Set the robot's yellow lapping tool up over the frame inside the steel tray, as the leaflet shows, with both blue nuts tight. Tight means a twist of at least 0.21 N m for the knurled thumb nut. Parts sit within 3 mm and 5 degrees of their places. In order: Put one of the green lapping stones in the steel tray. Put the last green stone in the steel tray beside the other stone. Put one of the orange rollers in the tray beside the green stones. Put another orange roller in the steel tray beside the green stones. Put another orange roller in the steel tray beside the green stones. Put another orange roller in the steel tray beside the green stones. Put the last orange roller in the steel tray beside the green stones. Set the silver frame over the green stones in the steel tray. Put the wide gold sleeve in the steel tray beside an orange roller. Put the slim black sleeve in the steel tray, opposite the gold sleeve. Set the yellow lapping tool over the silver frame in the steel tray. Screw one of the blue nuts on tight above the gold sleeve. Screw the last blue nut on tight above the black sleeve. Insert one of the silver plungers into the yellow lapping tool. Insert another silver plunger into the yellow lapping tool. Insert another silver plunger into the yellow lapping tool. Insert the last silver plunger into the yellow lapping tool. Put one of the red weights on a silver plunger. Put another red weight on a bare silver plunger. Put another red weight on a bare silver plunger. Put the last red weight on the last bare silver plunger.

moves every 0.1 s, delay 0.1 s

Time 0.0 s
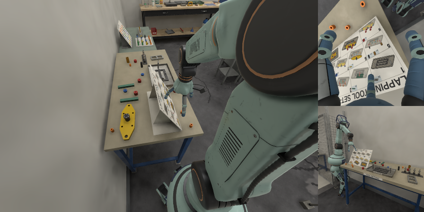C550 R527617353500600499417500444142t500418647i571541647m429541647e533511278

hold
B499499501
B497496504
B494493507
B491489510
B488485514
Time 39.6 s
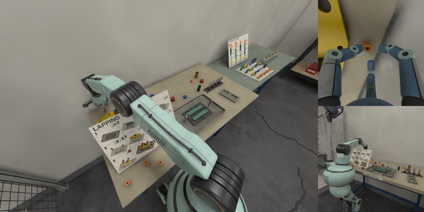C550 R397664385482597514463480591037t500473647i523513647m477513647e472577322

R501514500t500504498i495497498m505497498
R500513500t500499500i501500500m499500500
R500509500t500499500i501500500m499500500
R500505500t500499501
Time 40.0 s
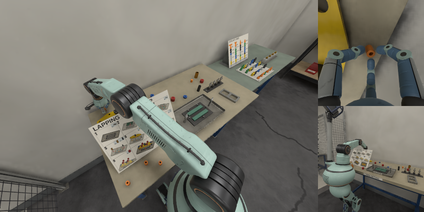C550 R397670385483598514462480591029t500477646i519511646m481511646e471581323

hold
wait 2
Rt500505500i497498500m503498500
hold
Rt500505500i496498500m504498500
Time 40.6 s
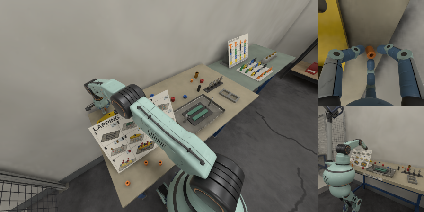C550 R397671385483598514462480591030t500477647i520511646m480511646e471581323

Rt500505500i496498500m504498500
Rt500505500
Rt500505500i496498500m504498500
Rt500505500i496498500m504498500
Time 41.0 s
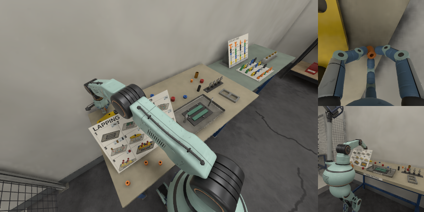C550 R397671385483598514462480591020t500483647i516509646m484509646e471581323

Rt500501500i499500500m501500500
Rt500504497i494497497m505497497
Rt500508495i489494494m510494494
Rt500511494i486492492m513492492
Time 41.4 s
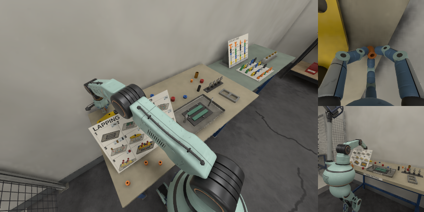C550 R397670385483598514462480591017t500486647i515509647m485509647e471581323

Ri487492493
hold
Rm512494494
hold
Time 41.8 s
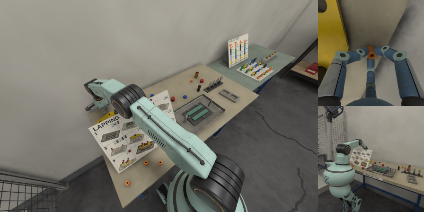C550 R397671385483598514462480591014t500487646i514508646m486507645e471581323

R500498500
R501491499
R502482499
R505472498
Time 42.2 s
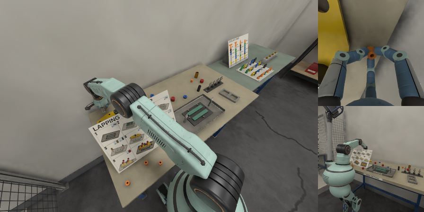C550 R398668384483598514462480591014t500487646i514508646m486507645e471580323

R510466497500501500500
R517460499
R524457502
R530459507
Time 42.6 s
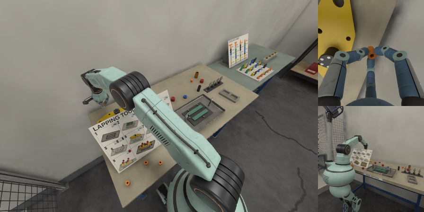C550 R403652384483597515463480591014t500487646i514508646m486507645e476566321

R535464511500501499500
R539472516
R543477520499501499500
R546483520
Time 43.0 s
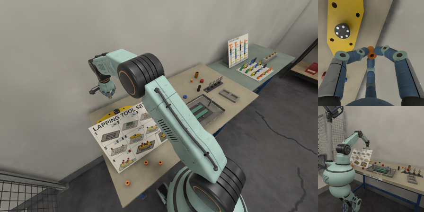C550 R419638390483597515464480591014t500487646i514508646m486507645e486551320

R548488518499501499500
R549491513499501498500
R550492509498501498500
R552490504498501499500
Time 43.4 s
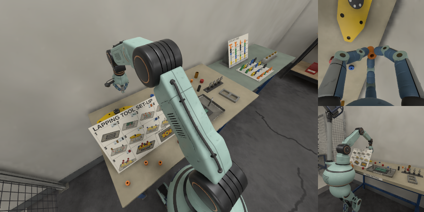C550 R441632396485598514465482592014t500487646i514508646m486507645e497543321

R551489500498501499500
R551487498
R551487497499501499500
R551488497499502499500
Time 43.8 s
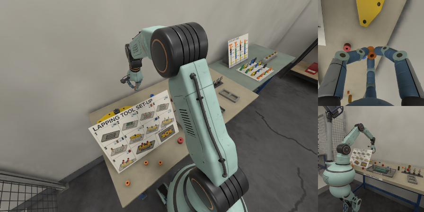C550 R461628396485598512466483593014t500487646i514508646m486507645e509533318

R551489497t500509496i488492493m512495494
R551491497498501499500
R551492498
R552494499499501500500
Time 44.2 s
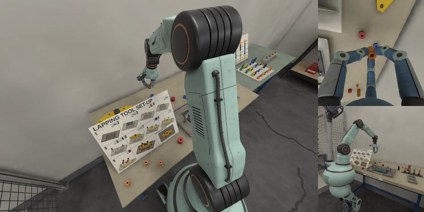C550 R487623394485598511468485594014t500487646i514507646m486508645e520526313

R552496498
R552499497500501499500
R552501495500502499500
R551503492500501500500
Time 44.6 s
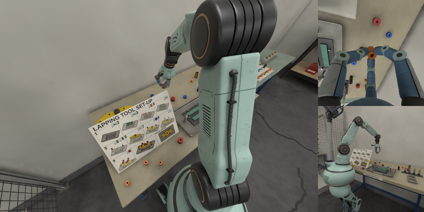C550 R510621393485598511469485594014t500487646i514507646m487508645e528522309

R550506488501501500500
R547510481
R544513475501501500500
R538517471501501500500
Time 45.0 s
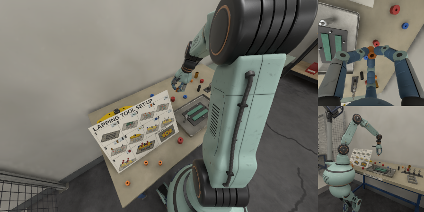C550 R529624387484598512471484594014t500487646i514507646m487508645e535519304

R534523468501501499500
R530528468501501499500
R526533470i487493492m511494494
R520537475501501499500
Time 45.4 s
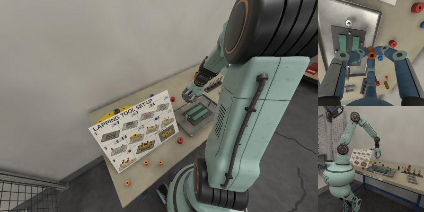C550 R546635372484598515472481594014t500487646i514507646m487508645e539516300

R514538481
R510536486
R506533491500501500500
R503527495
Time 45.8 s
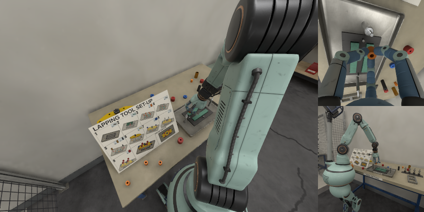C550 R552650365485598516473480594014t500487646i514507645m486508645e543519306

R501522497
R500513499
hold
hold
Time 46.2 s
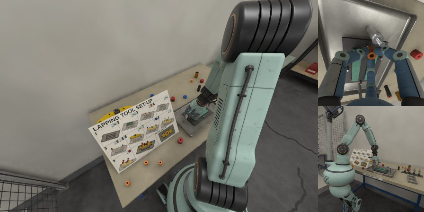C550 R552659363485597516474480594014t500487646i514507645m486508645e545523312

Ri487494493m511493494
R500500500500500499500
R500502500497500497500
R501504500494500495500
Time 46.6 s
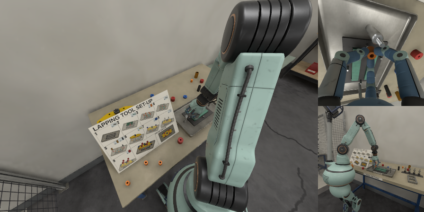C550 R552659363486598516474481595014t500487646i513508645m486507645e544523312

R501505500
R500505500498500499500
R500504500
R500504500
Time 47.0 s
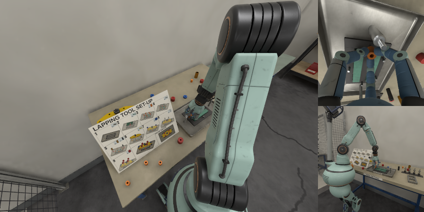C550 R553661363489599510473487595014t500487646i513508645m486507645e544525315

R500506500i488493494m512495494
R500507500
R500507500
R500507500
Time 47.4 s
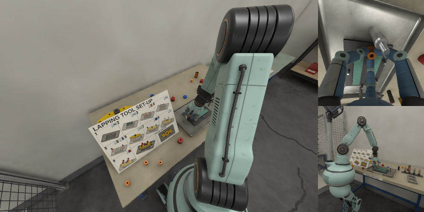C550 R553664363490599510473488595014t500487646i513508645m486507645e544526317

R500506500
R500505500
hold
hold
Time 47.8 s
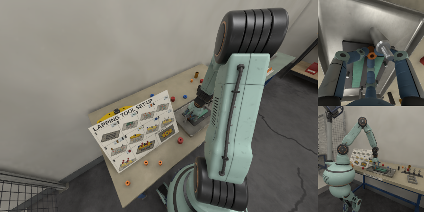C550 R553666363489599510473488595014t500487646i514508645m486507645e545527319

Rt500507497i491494495m509496496
Rt500502499i497498499m503499499
Rt500499500i501500500m499500500
Rt500497500i502502500m497501500
Rt500495500i504502500m496502500
Rt500490500i507504500m493505500
Rm495504501
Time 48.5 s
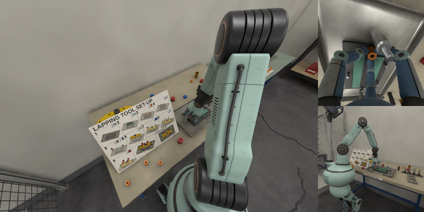C550 R553667363489599510473488595020t500484646i516510646m484509646e545527319

Ri503501501m497502501
hold
hold
R500491500t500497500i502501500m498501500
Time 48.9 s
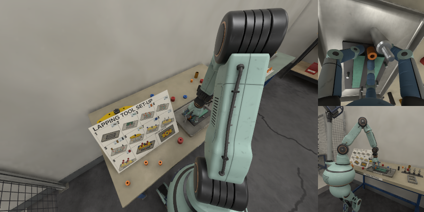C550 R553667363489599510473488595033t500476646i521512647m479512647e545527319

R500482500
R500474501500498500500
R501469501500497499500i501501500m499501500
R503466495500496499500
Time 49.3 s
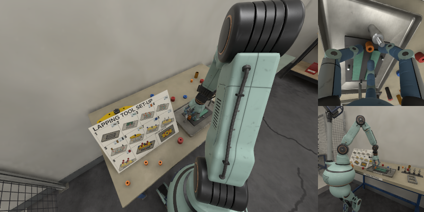C550 R553658364490599510471487595037t500473646i523513647m477513647e543524314

R504466486500495499500
R501475476499494499500
R496487471499495499500
R493493473500496499500
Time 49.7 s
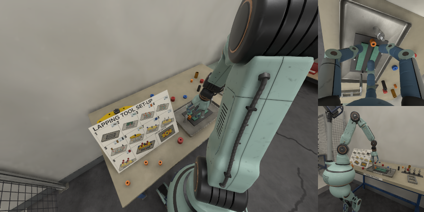C550 R553645356490599509464488592038t500473646i523513647m477513647e541516300

R492496479500497499500
R495498488
hold
hold
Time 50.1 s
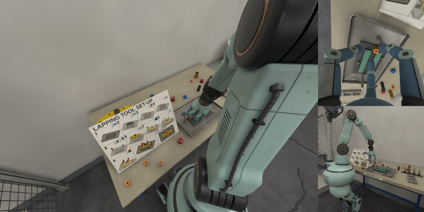C550 R551644348491599509460488591038t500473646i523513647m477513647e538513291

hold
B499500500
B491496500
B478489501
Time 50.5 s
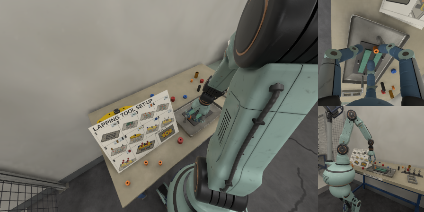C550 R551644348491599509460488591038t500473646i523513647m477513647e539513291

B465483501
B456479501
B453477501
B458480501
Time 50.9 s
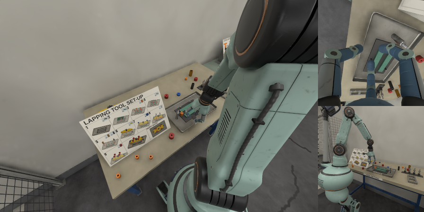C550 R551644348491599509460488591038t500473646i523513647m477513647e536513293

B468485500
B483492500
hold
hold
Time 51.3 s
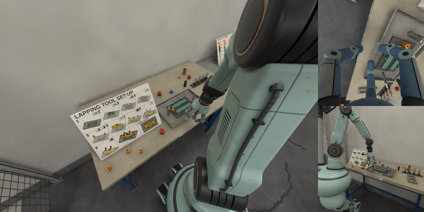C550 R551644349491599509460488591038t500473646i523513647m477513647e537513292

hold
hold
hold
hold
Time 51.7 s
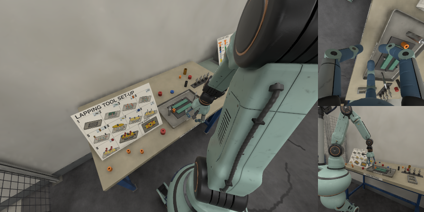C550 R551644348491599509460488591038t500473646i523513647m477513647e538513292

hold
R490501498500498500500
R480502495500497499500
R471503492500495499500
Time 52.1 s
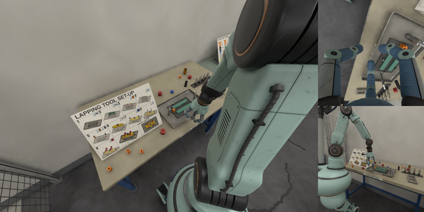C550 R549644348491599509459488591038t500473646i523513647m477513647e538513291

R464503490500494499500
R458504486499492499500
R453504484499491499500
R451504481499490498500
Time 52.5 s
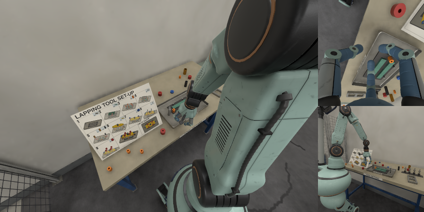C550 R531646343493600507449491586038t500473646i523513647m477513647e534513288

R451504480499489498500
R452504478499489499500
R453505476499488500500
R453505474498488500500
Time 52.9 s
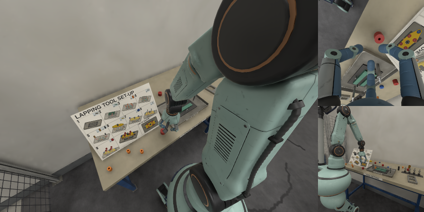C550 R510648334496600505436493576038t500473646i523513647m477513647e530512285

R454505472498489499500
R456505471498489499500
R457506470498489499500
R460508470498490500500
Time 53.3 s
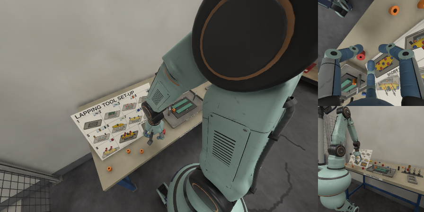C550 R491650321498600503423497564038t500473646i523513647m477513647e524513285

R463512470498491500500
R470517475498492500500
R478521480498493500500
R486522487499495500500
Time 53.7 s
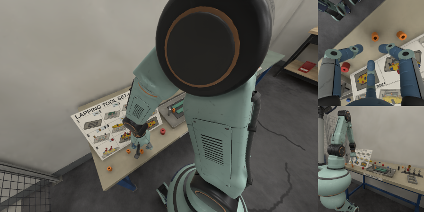C550 R476656310500600501416499554038t500473646i523513647m477513647e514516287

R493520494499496500500
R497513498
hold
hold
